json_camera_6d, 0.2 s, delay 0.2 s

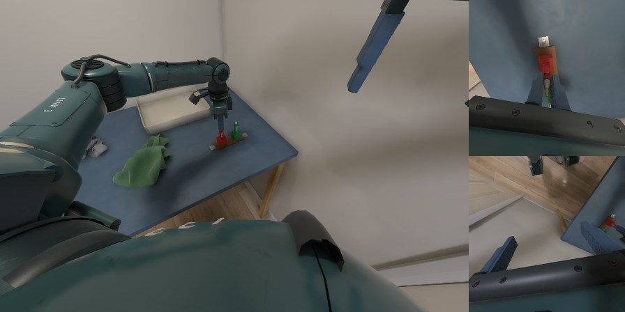R 202 -75 185, 0 64 77, -94 -26 22, 110. L -54 -120 661, -1 65 76, -14 -76 64, 13. Base. Head 20 50. Camera 534, 0 -64 -77
{"right": {"position": [0.202, -0.075, 0.185], "rotation": [-0.343, 0.720, -0.604, -0.939, -0.264, 0.219], "gripper": 0.110}, "left": {"position": [-0.054, -0.120, 0.661], "rotation": [-0.991, 0.100, -0.094, -0.137, -0.757, 0.639], "gripper": 0.013}, "base": [0.000, 0.000, 0.000], "head": [0.350, 0.872]}

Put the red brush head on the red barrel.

{"right": {"position": [0.202, -0.075, 0.186], "rotation": [-0.343, 0.719, -0.604, -0.939, -0.264, 0.219], "gripper": 0.110}, "left": {"position": [-0.054, -0.120, 0.661], "rotation": [-0.726, -0.528, 0.440, 0.687, -0.551, 0.473], "gripper": 0.006}, "base": [0.000, 0.000, 0.000], "head": [0.348, 0.871]}
